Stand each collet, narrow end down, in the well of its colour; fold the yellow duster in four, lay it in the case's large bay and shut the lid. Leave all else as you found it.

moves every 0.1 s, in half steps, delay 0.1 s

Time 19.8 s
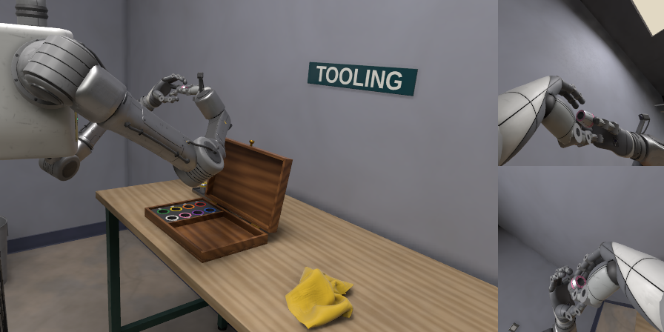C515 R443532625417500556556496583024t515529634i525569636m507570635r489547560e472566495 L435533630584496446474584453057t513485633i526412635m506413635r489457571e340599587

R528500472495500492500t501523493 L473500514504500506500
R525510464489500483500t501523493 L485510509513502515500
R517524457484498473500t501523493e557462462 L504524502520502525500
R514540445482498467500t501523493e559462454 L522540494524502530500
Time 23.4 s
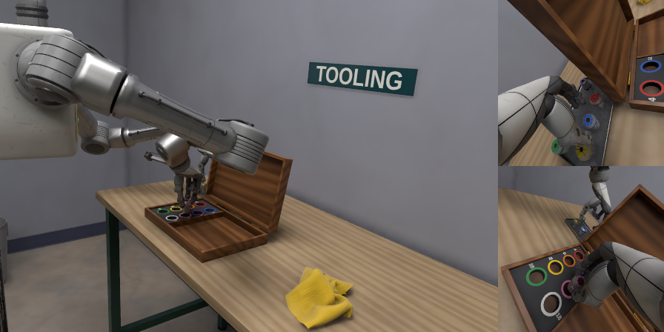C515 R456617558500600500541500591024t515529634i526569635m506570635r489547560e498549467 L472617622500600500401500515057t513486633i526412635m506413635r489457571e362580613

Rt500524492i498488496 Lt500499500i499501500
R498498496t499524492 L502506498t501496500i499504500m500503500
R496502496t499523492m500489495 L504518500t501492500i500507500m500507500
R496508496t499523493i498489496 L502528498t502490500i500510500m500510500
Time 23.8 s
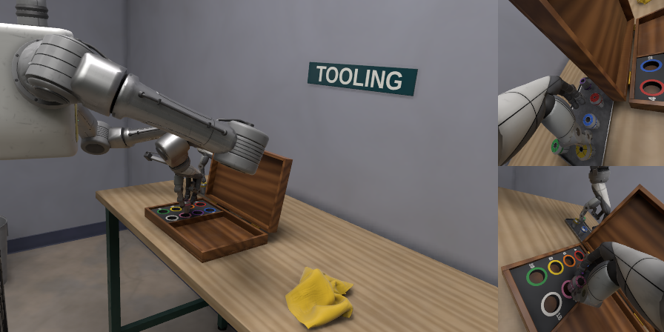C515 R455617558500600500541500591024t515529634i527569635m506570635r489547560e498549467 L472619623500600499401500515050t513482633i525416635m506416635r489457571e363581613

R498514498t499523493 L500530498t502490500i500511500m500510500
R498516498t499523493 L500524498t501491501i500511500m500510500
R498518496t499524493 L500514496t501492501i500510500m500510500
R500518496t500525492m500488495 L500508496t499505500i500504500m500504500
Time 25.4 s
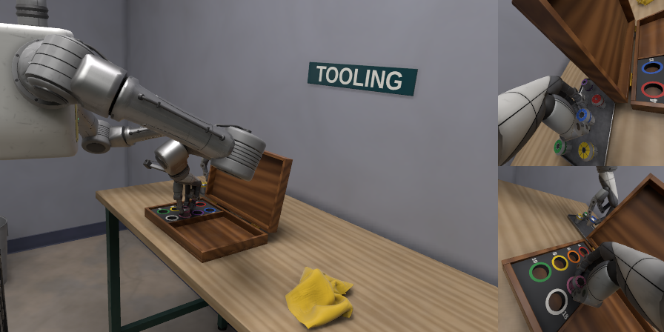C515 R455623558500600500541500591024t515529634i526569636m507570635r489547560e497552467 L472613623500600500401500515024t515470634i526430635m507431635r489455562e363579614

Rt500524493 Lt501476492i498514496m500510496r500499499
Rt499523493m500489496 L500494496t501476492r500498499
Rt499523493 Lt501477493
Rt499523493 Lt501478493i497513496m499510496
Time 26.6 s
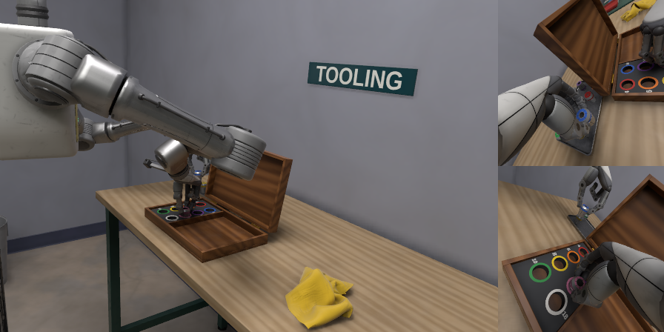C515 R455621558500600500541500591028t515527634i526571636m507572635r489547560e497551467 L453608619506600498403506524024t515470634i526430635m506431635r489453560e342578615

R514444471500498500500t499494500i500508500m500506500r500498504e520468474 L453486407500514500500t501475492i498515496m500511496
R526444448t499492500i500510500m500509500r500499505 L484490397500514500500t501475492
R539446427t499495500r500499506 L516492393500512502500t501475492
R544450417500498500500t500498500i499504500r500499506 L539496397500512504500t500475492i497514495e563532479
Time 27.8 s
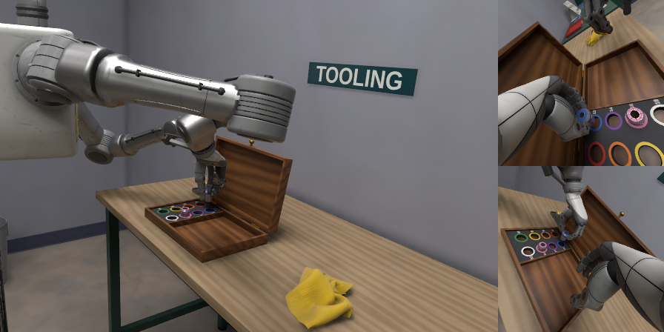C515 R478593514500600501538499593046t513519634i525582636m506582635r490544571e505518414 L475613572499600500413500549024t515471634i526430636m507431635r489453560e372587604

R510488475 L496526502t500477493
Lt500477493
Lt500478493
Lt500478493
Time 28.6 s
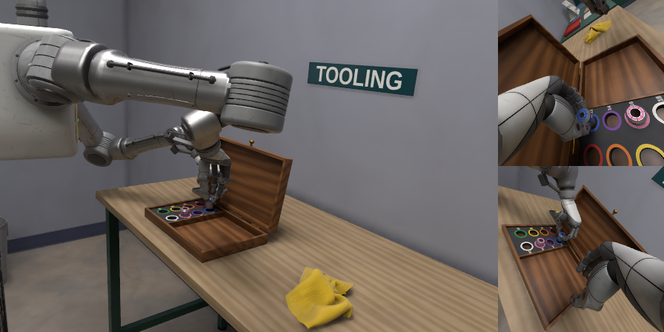C515 R480591511500600500537500593046t513519634i525582636m506582635r490544571e503516410 L474617573500600500413500549024t515471634i526430636m507431635r489453560e370588603

R496500500 Lt500477493
Lt500478493
Lt500478493
Lt500478493
L498500500t500478493
L500502502t500477493
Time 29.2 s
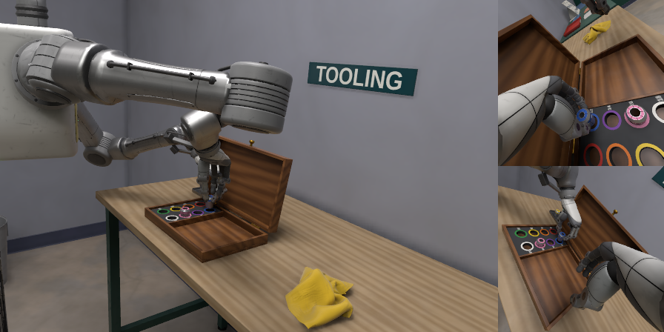C515 R480591511500600500537500593046t513519634i525582636m506582635r490544571e503516410 L474617573500600500413500549024t515471634i526430636m507431635r489453560e370588603

L502508502t499477493
L500512500t499478493
L498516500t499478493
L498518500t499478493
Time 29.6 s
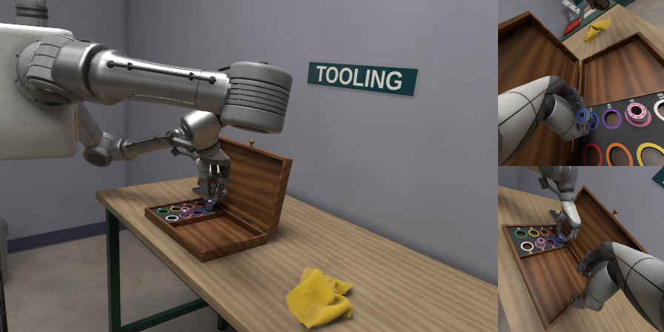C515 R480591511500600500537500593046t513519634i525582636m506582635r490544571e503516410 L475620573500600500413500549024t515471634i526430636m507431635r489453560e370589602

L498516500t499478493
L498512498t499478493
L498506498t499478493
Lt499478493
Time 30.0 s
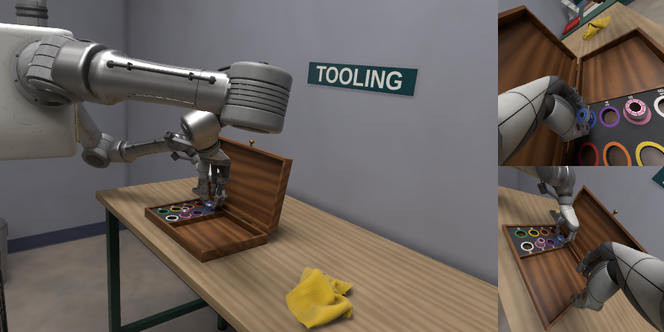C515 R480591511500600500537500593046t513519634i525582636m506582635r490544571e503516410 L475623573500600499413500549024t515471634i526430636m507431635r489453560e369590601

Lt499478493
Lt499478493
Lt499479494
Lt499490497i499506498m500504498
Lt500501500i500499500m500500501
Lm500499500
Li500499500
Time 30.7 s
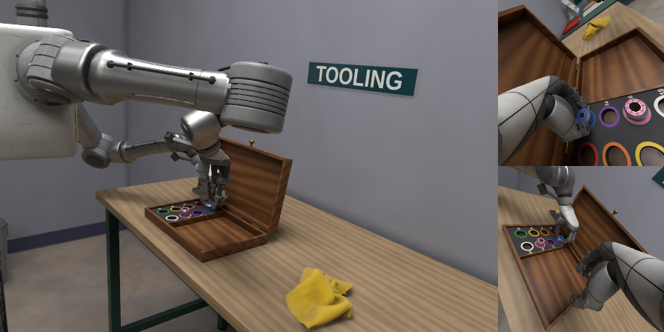C515 R480591511500600500537500593046t513519634i525582636m506582635r490544571e503516410 L475623573500600500413500549028t515473634i526428636m507430636r489453560e369590601

Lt500500499m500499499
Lt500501500i500499500m500498500
L498498500t499504500i500494500m500494500r500501501
Lt499508500i499491500m500491500r500502505
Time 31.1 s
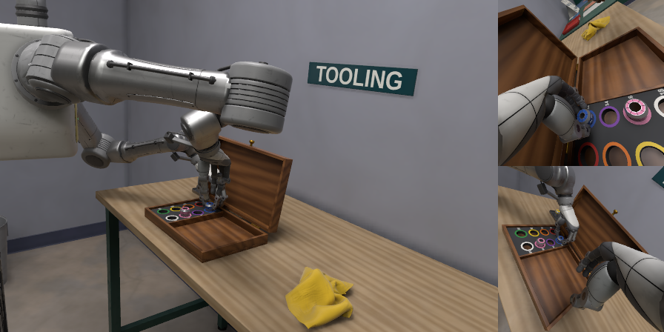C515 R480591511500600500537500593046t513519634i525582636m506582635r490544571e503516410 L475623573500600500413500549032t514475634i526426636m507427635r489453560e369590601

Lt499509500i499490500m500489500r500503507
Lt498509500i500490500m500489500r500503507
Lr500501506
Lm500496500
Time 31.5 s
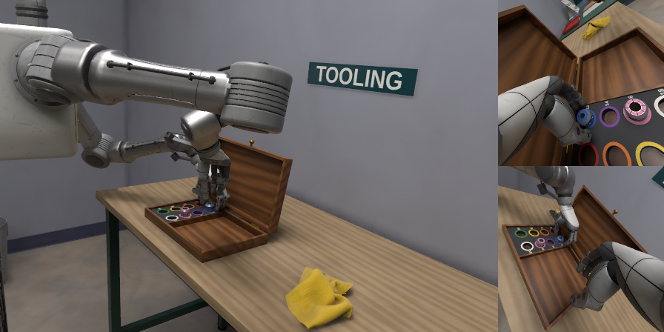C515 R480591511500600500537500593046t513519634i525582636m506582635r490544571e503516410 L475623573500600500413500549057t513486634i526413636m507413635r489457570e369590601

hold
Lr500500501
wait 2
L498482500
L498460500e512492505
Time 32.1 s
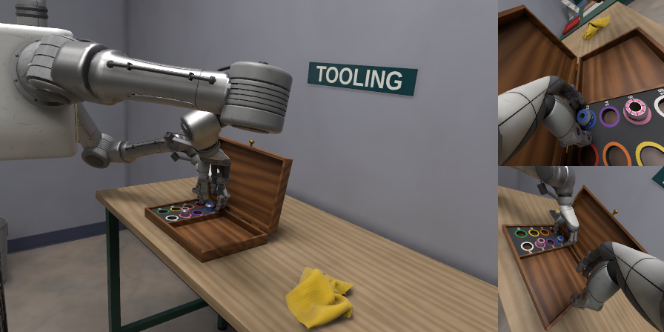C515 R480591511500600500537500593046t513519634i525582636m506582635r490544571e503516410 L475622573500600500413500549058t512486634i526413636m507413635r489457571e370589602

L482448505496498500500e499490512
L457450511488496503500e473490520
L432456525482494503500e446488528
L417460540482494503500e426484531
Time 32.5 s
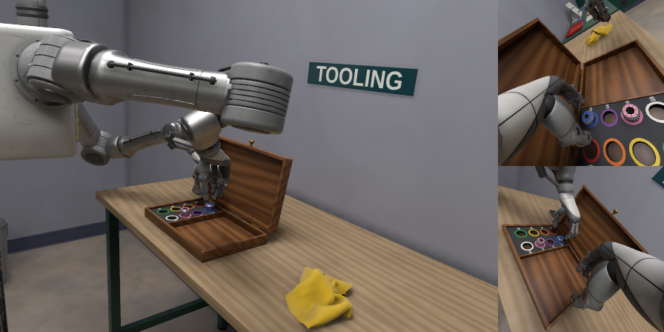C515 R480592511500600500537500593046t513519634i525582636m506582635r490544571e503516410 L468612575499600493411503546058t512486634i526413636m507412635r489457571e364587606

L414468556486496505500e420476534
L419474570488496505500
L430480581488496505500
L443486592490496505500
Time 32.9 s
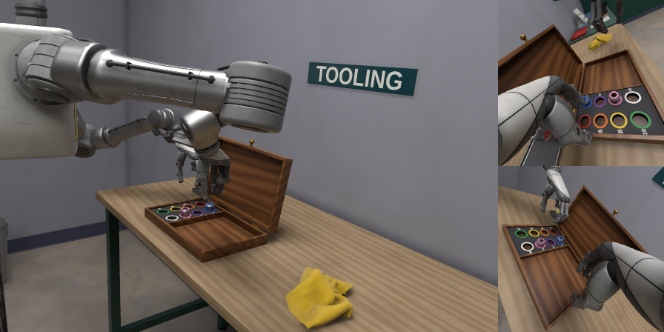C515 R480591511500600500537500593046t513519634i525582636m506582635r490544571e503516410 L451606589497599484410505543058t512486634i526413636m507412635r489457571e347582613

L461494601492496505500
L480500606494494502500e486470525
L504506606496494502500e514478521
L525512600498496502500
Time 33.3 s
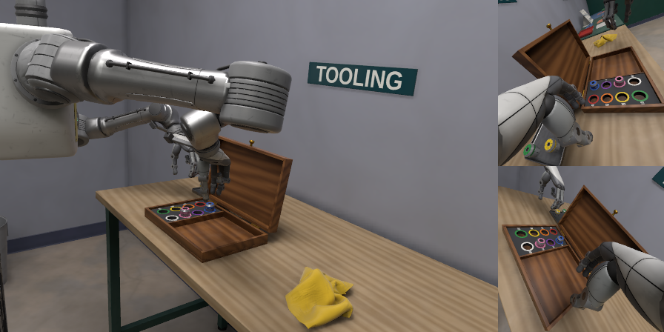C515 R480591511500600500537500593046t513519634i525582636m506582635r490544571e503516410 L447606610496598479408505539058t512486634i526413636m507412635r489457571e342575618

L550518585498496504500
L573522565500494504500
L591520533504494502500
L598516499508494499500
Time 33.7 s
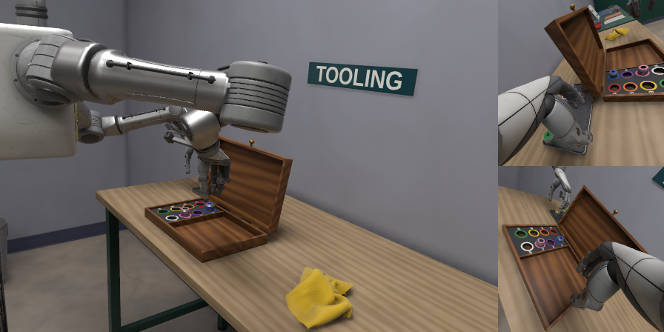C515 R480591511500600500537500593046t513519634i525582636m506582635r490544571e503516410 L461611625495597477407503536058t512486634i526413636m507412635r489457571e358572621

L596514465510494499500
L588510439512494499500
L566514437512496499500
L538520449512496499500
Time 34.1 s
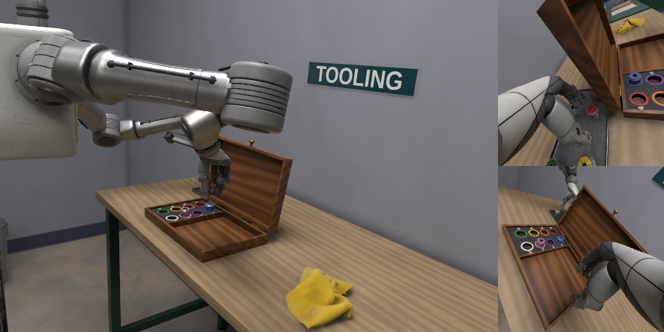C515 R480591511500600500537500593046t513519634i525582636m506582635r490544571e503516410 L479614615495599484406500533058t512486634i526413636m507412635r489457571e373575616

L514520471
L501510486504498498500
L498502496
hold
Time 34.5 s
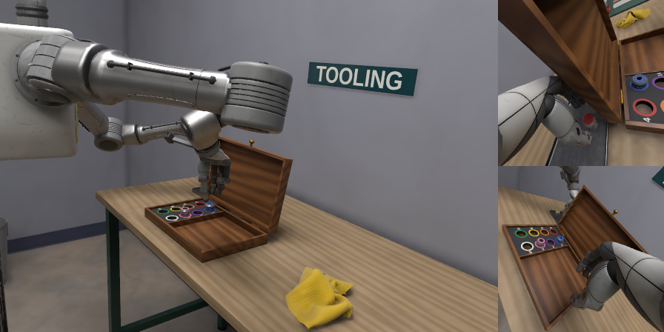C515 R480591511500600500537500593046t513519634i525582636m506582635r490544571e503516410 L480617613496599487405500532058t512486634i526413636m507412635r489457571e374577614

hold
hold
L500510498t500498500i500502500m500502500
L502522496t501494500i500506500m500505500
L500530496t501491500i500509500m500508500
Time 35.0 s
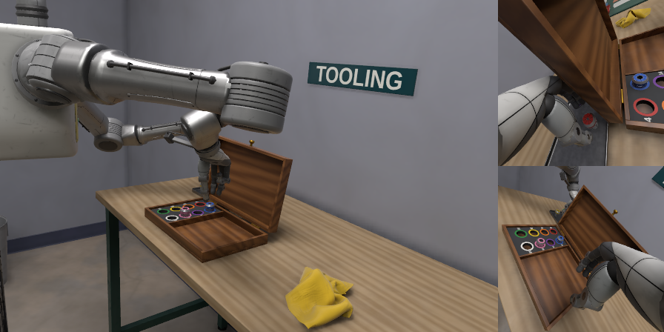C515 R480591511500600500537500593046t513519634i525582636m506582635r490544571e503516410 L481619612496599487405500532053t513484634i526415636m507415635r489457571e374578613

L498530496t502490500i500510500m500510500
L498522496t502489500i500510500m500511500
L498512496t502490500i500508500m500511500
Lt501491500i499507500m500505500
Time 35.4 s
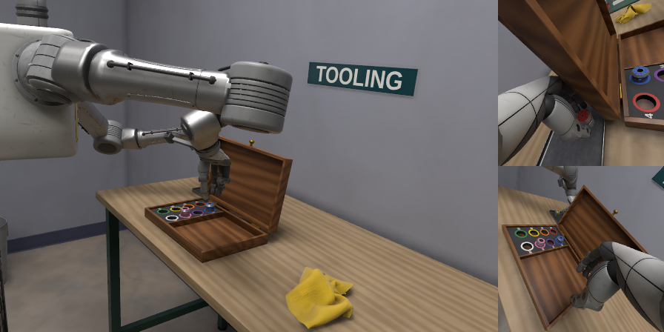C515 R480591511500600500537500593046t513519634i525582636m506582635r490544571e503516410 L481624612496599487405500532028t515472634i526427636m507428635r489457571e374579612

L498500498t499503500i499502500
Lt501489497i499507498m500505498r500500499
Lt502477493i498513496m499511496r500500497
Lt503468488i498516494m499514494
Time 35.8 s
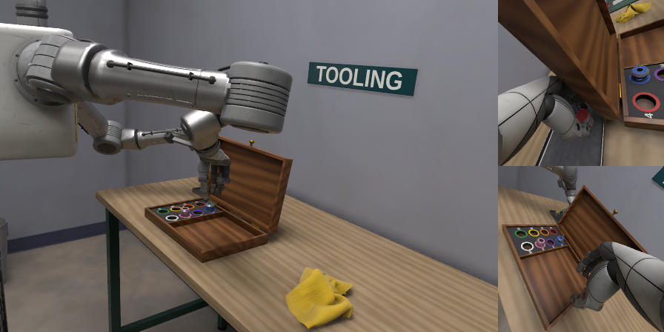C515 R480591511500600500537500593046t513519634i525582636m506582635r490544571e503516410 L481624612496599487405500532025t515471634i526430636m506430635r489456569e374579612

L498494500t502476492i498511496m500509496r500500497
L498474502t502479494r500500497
L498452506t501479494r500500497
L491440519t502476492i498513496m499511496r500499497
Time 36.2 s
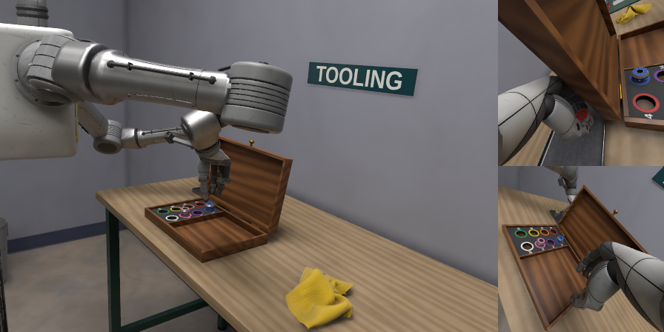C515 R480591511500600500537500593046t513519634i525582636m506582635r490544571e503516410 L481620613496599487405500532025t515470634i525429635m507430635r489456566e374578613

L478438530t502475491r500499497
L453446550498498500500t502473490i498515496m499512495r500499497
L428456559498496500500t502472490m500513495r500499497
L409460551498496500500t502472490i498516495e426486523
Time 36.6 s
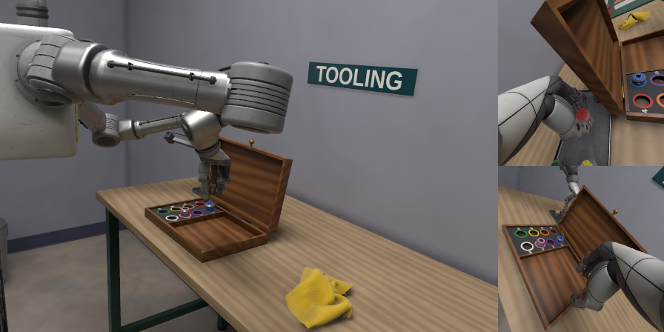C515 R480591511500600500537500593046t513519634i525582636m506582635r490544571e503516410 L472609622496599486405500530024t515469634i526429636m506430635r489455562e366573619

L402456529t502473490r500499498
L405454493498498500500t501474491i498515495m500512495r500499499
L415454458498496500500t501474491i498514495
L434462425t501475491
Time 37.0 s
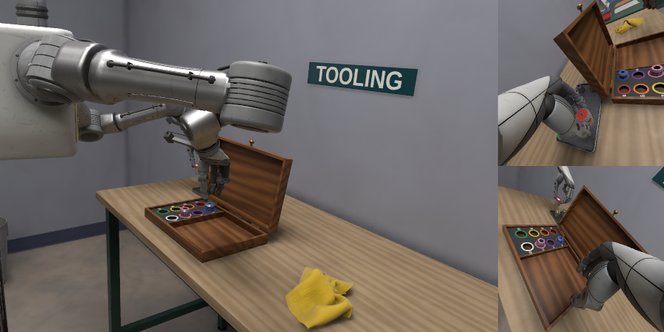C515 R480591511500600500537500593046t513519634i525582636m506582635r490544571e503516410 L451600620498599486404502527024t515470634i526430635m507430635r489454560e347571622

L455468403500498502500t501475491
L478478391500498502500t501475491i498513496
L498486386t501474491e512534475
L520498386498498500500t501474491
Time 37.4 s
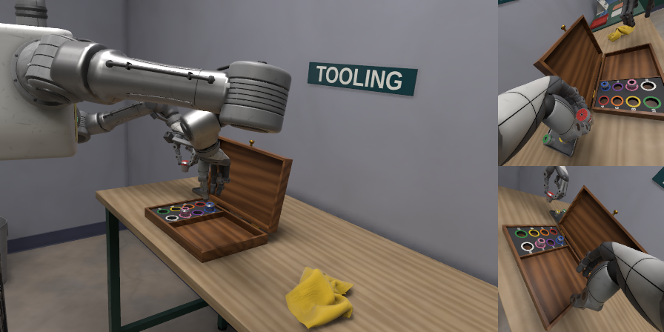C515 R480591511500600500537500593046t513519634i525582636m506582635r490544571e503516410 L448596601497599486404501526024t515470634i526430635m507430635r489454560e343575618

L536508395498498500500t501474491
L556528420498498500500t501475491
L570544449500498500500t501475491
L563562479t501475491
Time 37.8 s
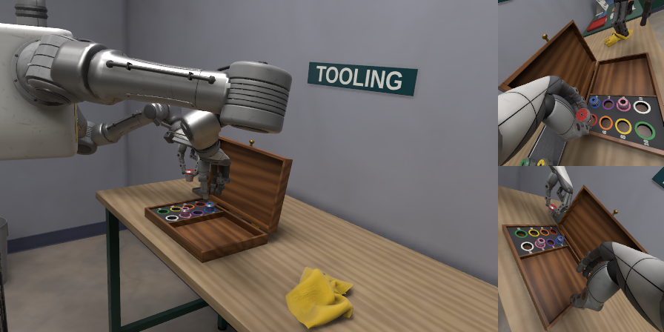C515 R480591511500600500537500593046t513519634i525582636m506582635r490544571e503516410 L459602585497599486403500525024t515470634i527430635m507430635r489454560e355583611

L542570503502498500500t501475491
L519566511t501475491
L504554506t501475491
L496532502t501475491
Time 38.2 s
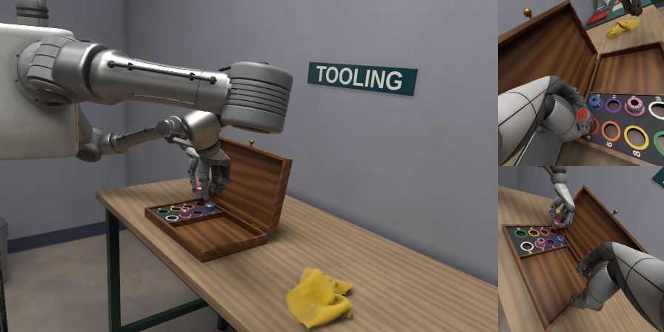C515 R480591511500600500537500593046t513519634i525582636m506582635r490544571e503516410 L465616585496599486403500524024t515470634i527430635m507430635r489454560e358587607

Lt501475491
Lt501475492
L500496500500498500500t501475492
Lt501475492
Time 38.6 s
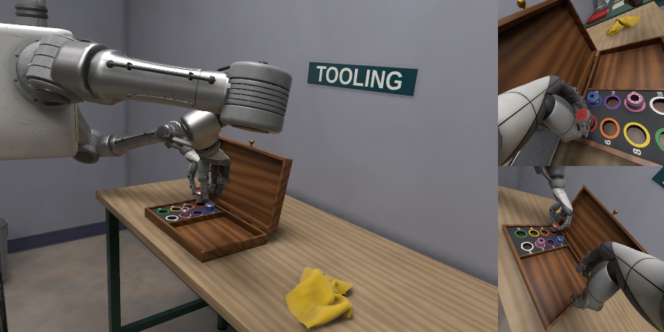C515 R480591511500600500537500593046t513519634i525582636m506582635r490544571e503516410 L465617585497599486403500523024t515470634i527430635m507430635r489454560e357588606

Lt501475491
Lt501475491
L498500500t501475491
L500504502t501474491i497514496m499512495
L500510502t501474491
L500514500t501474491
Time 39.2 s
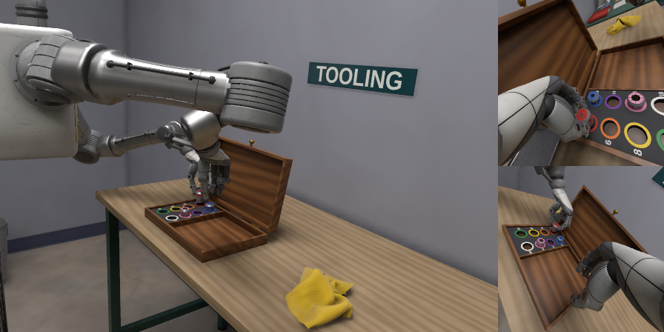C515 R480591511500600500537500593046t513519634i525582636m506582635r490544571e503516410 L465618586497599486403500523024t515470633i526430635m507430635r489454560e357588606

L498518498t501474491
L498518498t501474491
L498514500t501474491
L498510500t501474491
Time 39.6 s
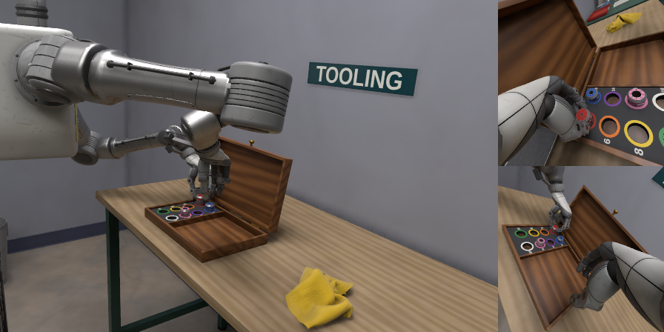C515 R480591511500600500537500593046t513519634i525582636m506582635r490544571e503516410 L465622585497599486403500523024t515470633i526429636m507430635r489454560e356589605

Lt501475491
Lt501475491
Lt501475491
Lt501475491
Lt500481495i499511497m500509497
Lt500493499i500504499m500503499
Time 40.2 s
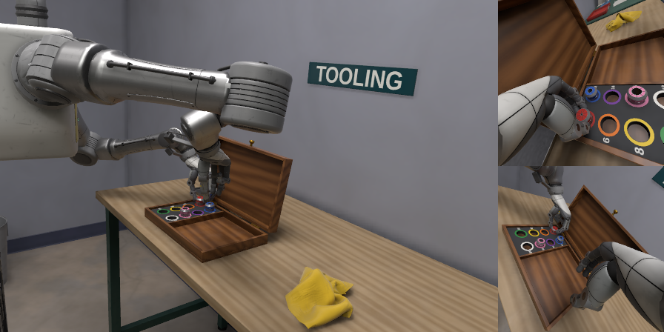C515 R480591511500600500537500593046t513519634i525582636m506582635r490544571e503516410 L465623586497599486403500523024t515470633i526429636m507430635r489454560e356589604

Lt500501500i500499500m500499500
hold
Lt500500499i499499500m500499500
Li499499500m500499500
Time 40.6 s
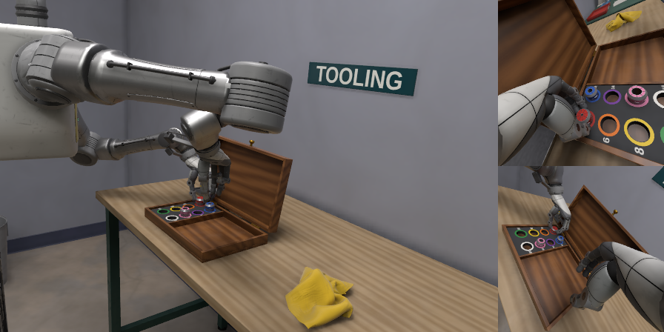C515 R480591511500600500537500593046t513519634i525582636m506582635r490544571e503516410 L465623586497599486403500523029t515473634i526428636m507428635r489454560e356589604

Lt500502500i500497500m500497500
Lt499506500i500493500m500494500r500501503
Lt498510500i500491500m500491500r500502506
Lt498510500i500490500m500489500r500503507
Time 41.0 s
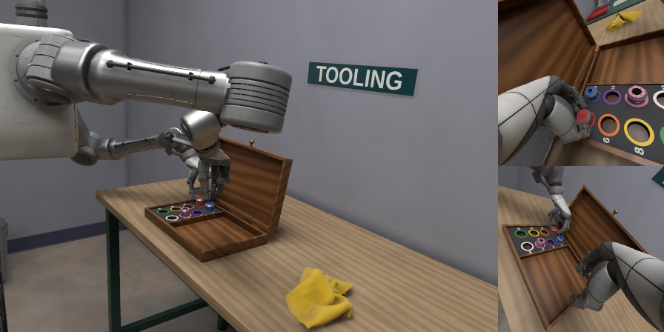C515 R480591511500600500537500593046t513519634i525582636m506582635r490544571e503516410 L465623586497599486403500523041t514478634i526421636m507422635r489455563e356589604

Lt499508500i500491499m500491500r500501506
Lm500491500r500500505
Li500498500m500492501r500500503
Lm499493501
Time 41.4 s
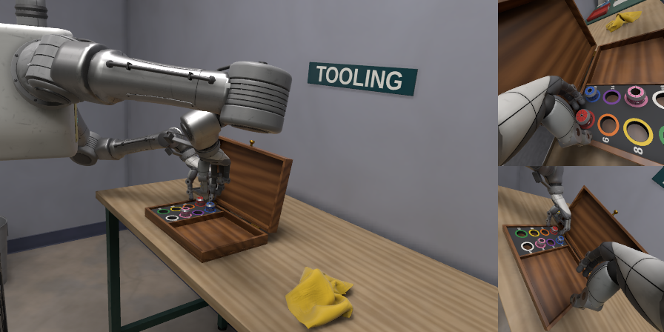C515 R480591511500600500537500593046t513519634i525582636m506582635r490544571e503516410 L465623586497599486403500523056t513486634i526412635m507415634r489456570e356589605

Lm499493501r500500501
hold
L500496500
L500476500m500494501
L496456500502502500500e509492509
L484448495508510493500m500501500
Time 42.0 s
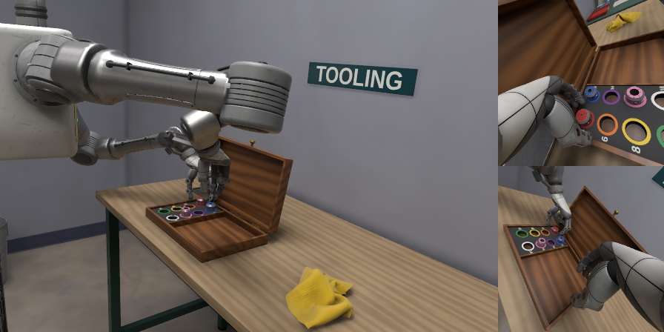C515 R480591511500600500537500593046t513519634i525582636m506582635r490544571e503516410 L465620586497599486403500523060t513486634i526413636m507408635r489456571e357588606

L467452492513516487500m500504500
L442452500517522485500
L423452518517526487500
L423458548515526489500m500501500
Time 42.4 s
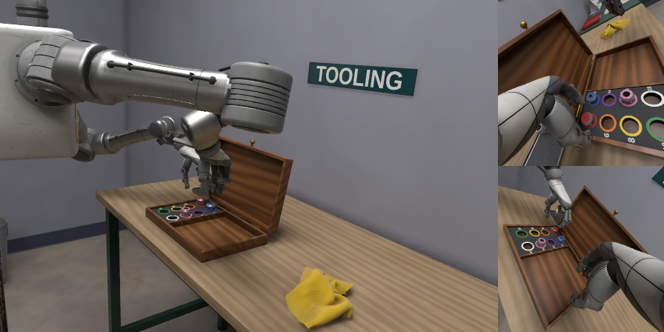C515 R480591511500600500537500593046t513519634i525582636m506582635r490544571e503516410 L457610586505600497407506535058t513486634i526413636m507411636r489456571e346583611

L437466575513526491500
L465478595512524495500
L492490605510520497500e489442543
L518500605508518499500e521458535
